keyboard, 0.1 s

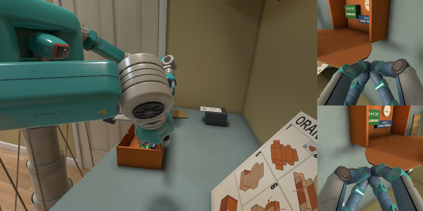R 1 196 364, 9 71 70, 74 -52 42, 0, tips 0 -8 122, 9 0 124, 0 3 121, -9 0 123. L 48 201 774, -7 71 -71, -64 51 57, 5, tips 0 9 121, 5 0 124, 0 -9 122, -7 0 123. Base. Camera 373, 1 30 95, 100 -2 0

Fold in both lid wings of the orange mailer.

L> x5
